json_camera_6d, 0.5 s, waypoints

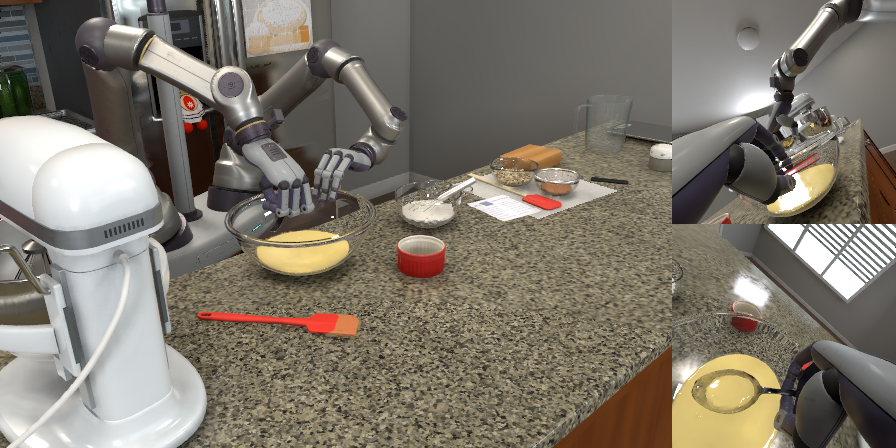R -90 -6 1147, -3 91 42, 73 31 -62, 0, tips 18 42 113, 23 53 113, 5 31 99, -10 29 100. L -29 -55 1300, -38 85 -36, 21 45 87, 4, tips 17 -43 137, 24 -67 138, 5 -60 138, -13 -67 134. Camera 542, -4 -92 -39
{"right": {"position": [-0.090, -0.006, 1.147], "rotation": [0.687, -0.288, 0.667, 0.726, 0.305, -0.616], "gripper": 0.000, "thumb": [0.018, 0.042, 0.113], "index": [0.023, 0.053, 0.113], "middle": [0.005, 0.031, 0.099], "ring": [-0.010, 0.029, 0.100]}, "left": {"position": [-0.029, -0.055, 1.300], "rotation": [-0.901, -0.252, 0.354, 0.213, 0.454, 0.865], "gripper": 0.004, "thumb": [0.017, -0.043, 0.137], "index": [0.024, -0.067, 0.138], "middle": [0.005, -0.060, 0.138], "ring": [-0.013, -0.067, 0.134]}}

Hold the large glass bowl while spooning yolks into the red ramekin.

{"right": {"position": [-0.079, -0.005, 1.142], "rotation": [0.687, -0.288, 0.667, 0.726, 0.306, -0.616], "gripper": 0.000, "thumb": [0.018, 0.047, 0.110], "index": [0.023, 0.052, 0.111], "middle": [0.005, 0.031, 0.101], "ring": [-0.011, 0.029, 0.100]}, "left": {"position": [-0.029, -0.055, 1.300], "rotation": [-0.901, -0.251, 0.353, 0.211, 0.459, 0.863], "gripper": 0.000, "thumb": [0.017, -0.051, 0.134], "index": [0.023, -0.061, 0.137], "middle": [0.005, -0.056, 0.136], "ring": [-0.013, -0.066, 0.133]}}
